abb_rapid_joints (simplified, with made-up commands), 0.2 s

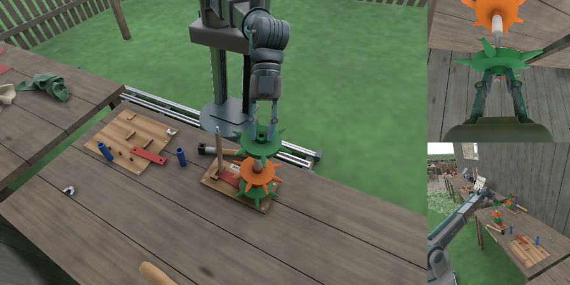R joints -40 100 138 140 -16 -58 22, 756 526 1042, 66 26 -71, -36 93 0, 27. Torso joints 583. Base. Camera 1124 645 1465, -53 -38 -76, -51 86 -7
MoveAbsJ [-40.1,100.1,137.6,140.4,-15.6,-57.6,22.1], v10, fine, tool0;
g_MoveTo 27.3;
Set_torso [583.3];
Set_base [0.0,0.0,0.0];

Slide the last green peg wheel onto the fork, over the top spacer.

MoveAbsJ [-40.1,98.1,135.3,138.1,-16.0,-55.7,22.7], v100, fine, tool0;
g_MoveTo 0.0;
